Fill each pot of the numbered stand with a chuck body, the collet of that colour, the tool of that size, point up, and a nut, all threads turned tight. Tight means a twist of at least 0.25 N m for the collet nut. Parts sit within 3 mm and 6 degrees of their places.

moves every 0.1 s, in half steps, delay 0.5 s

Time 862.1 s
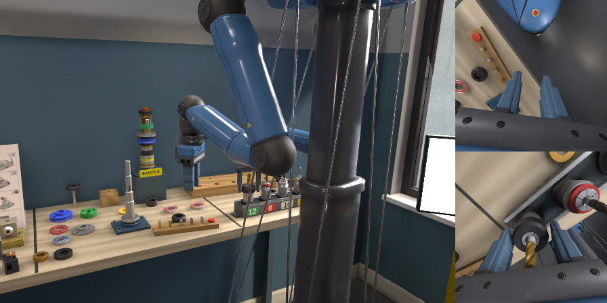C513 R521612567500600500600500509057e596557539 L475587502499600500473500404030e526546443

R500498500500498500490
R500498500500500500490
hold
hold
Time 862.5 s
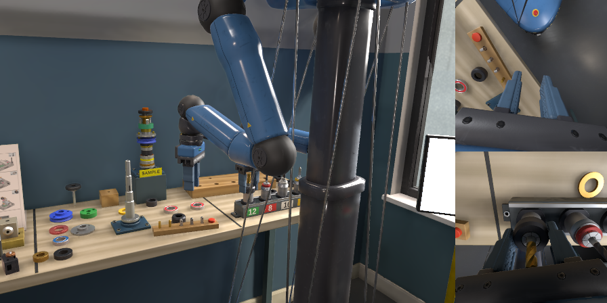C513 R521612567500600500575500566049e596557539 L475587502499600500473500404030e526546443

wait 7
R502498500500544500500
R502498500500586500500
R502498500500600500500
R502498500500600500500
R502498500500602500500
R502498500500602498500
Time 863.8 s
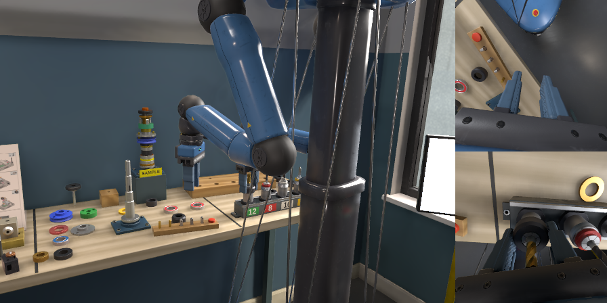C513 R521612567500600500576500565049e596557539 L475587502499600500473500404030e526546443

R502498500500602498500
R502498500500600500500
R502498500500600500500
R502498500500602498500
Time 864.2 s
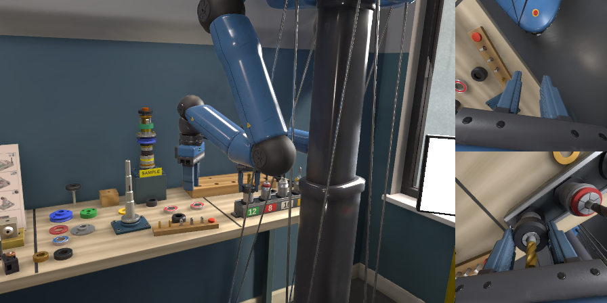C513 R521612567500600500600500495049e596557539 L475587502499600500473500404030e526546443

R504498499500602498500
R504498499500602498500
R504498499500602498500
R504498499500602498500
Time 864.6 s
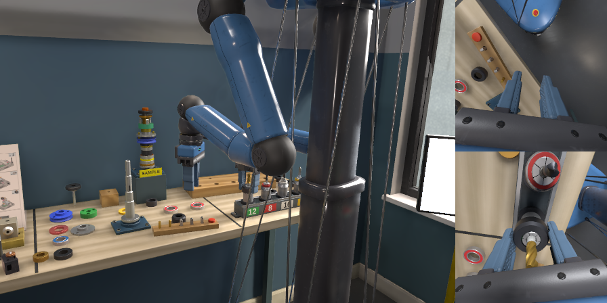C513 R521612567499600500568500427049e596557539 L475587502499600500473500404030e526546443

R504498499500602498500
R504498499500600498500
R503498497500592498500
R503498497500580498500
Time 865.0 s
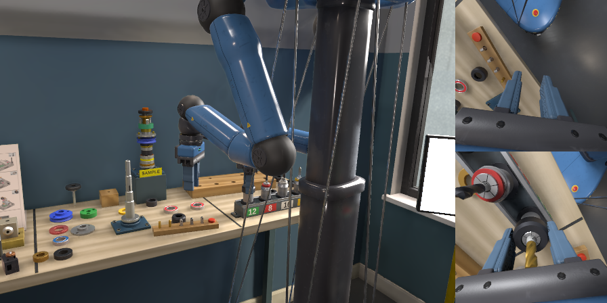C513 R521612567500600500497500400049e596557539 L475587502500600500473500404030e526546443

R503498497500568498500
R502498500500558500500
R502498500502534500500
hold
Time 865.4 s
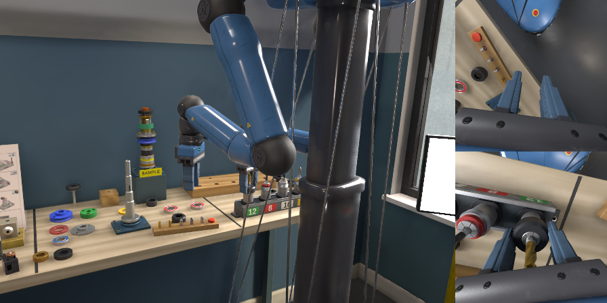C513 R521612568500600500429500429049e596557539 L475587502499600500473500404030e526546443

hold
hold
R502498501500504500510 L491496504
R502494501500504500509 L474494510501500498500
